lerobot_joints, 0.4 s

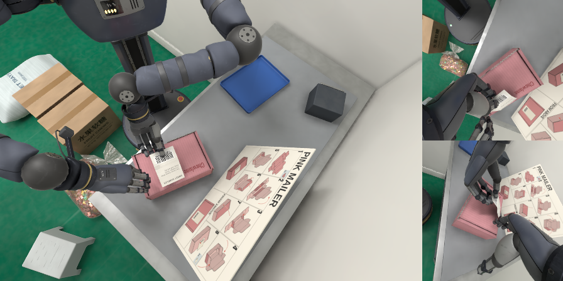R joints 99 51 -115 98 110 -41 -44, 540 -192 989, 10 -11 -99, 23 97 -8, 96, tips 15 -12 123, 21 106 124, 4 106 125, -13 107 122, -28 103 103. L joints 80 5 -94 100 56 -89 -85, 504 -63 1002, 87 -2 -50, 50 -2 87, 0, tips 15 -40 124, 21 -52 126, 4 -50 126, -12 -47 122, -27 -49 109. Torso joints 768. Camera 716 -47 1617, -28 21 -94, 44 90 7
{"right_j1.pos": 98.6, "right_j2.pos": 51.1, "right_j3.pos": -115.2, "right_j4.pos": 98.4, "right_j5.pos": 109.7, "right_j6.pos": -41.1, "right_j7.pos": -43.7, "right_grip.pos": 100, "right_thumb_x.pos": 14.6, "right_thumb_y.pos": -12.1, "right_thumb_z.pos": 122.8, "right_index_x.pos": 21.1, "right_index_y.pos": 105.8, "right_index_z.pos": 124.2, "right_middle_x.pos": 3.8, "right_middle_y.pos": 106.3, "right_middle_z.pos": 125.2, "right_ring_x.pos": -12.8, "right_ring_y.pos": 107.1, "right_ring_z.pos": 122.0, "right_little_x.pos": -27.8, "right_little_y.pos": 103.3, "right_little_z.pos": 102.8, "left_j1.pos": 79.9, "left_j2.pos": 5.1, "left_j3.pos": -93.8, "left_j4.pos": 99.8, "left_j5.pos": 56.4, "left_j6.pos": -89.1, "left_j7.pos": -85.3, "left_grip.pos": 0, "left_thumb_x.pos": 14.8, "left_thumb_y.pos": -40.1, "left_thumb_z.pos": 124.0, "left_index_x.pos": 20.5, "left_index_y.pos": -51.5, "left_index_z.pos": 125.5, "left_middle_x.pos": 4.0, "left_middle_y.pos": -50.4, "left_middle_z.pos": 125.6, "left_ring_x.pos": -12.1, "left_ring_y.pos": -47.2, "left_ring_z.pos": 121.5, "left_little_x.pos": -27.5, "left_little_y.pos": -49.1, "left_little_z.pos": 109.1, "t1.pos": 768.4}

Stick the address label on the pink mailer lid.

{"right_j1.pos": 98.6, "right_j2.pos": 51.1, "right_j3.pos": -115.2, "right_j4.pos": 98.3, "right_j5.pos": 109.8, "right_j6.pos": -41.1, "right_j7.pos": -43.8, "right_grip.pos": 100, "right_thumb_x.pos": 14.7, "right_thumb_y.pos": -12.2, "right_thumb_z.pos": 122.7, "right_index_x.pos": 21.1, "right_index_y.pos": 105.9, "right_index_z.pos": 124.5, "right_middle_x.pos": 3.9, "right_middle_y.pos": 106.0, "right_middle_z.pos": 125.0, "right_ring_x.pos": -12.8, "right_ring_y.pos": 107.0, "right_ring_z.pos": 122.0, "right_little_x.pos": -28.0, "right_little_y.pos": 104.6, "right_little_z.pos": 101.9, "left_j1.pos": 77.3, "left_j2.pos": 5.1, "left_j3.pos": -96.2, "left_j4.pos": 101.6, "left_j5.pos": 53.3, "left_j6.pos": -88.3, "left_j7.pos": -82.3, "left_grip.pos": 0, "left_thumb_x.pos": 14.8, "left_thumb_y.pos": -49.3, "left_thumb_z.pos": 120.9, "left_index_x.pos": 20.1, "left_index_y.pos": -45.7, "left_index_z.pos": 123.3, "left_middle_x.pos": 3.8, "left_middle_y.pos": -46.7, "left_middle_z.pos": 123.3, "left_ring_x.pos": -12.1, "left_ring_y.pos": -47.2, "left_ring_z.pos": 121.5, "left_little_x.pos": -27.5, "left_little_y.pos": -49.0, "left_little_z.pos": 109.1, "t1.pos": 768.4}
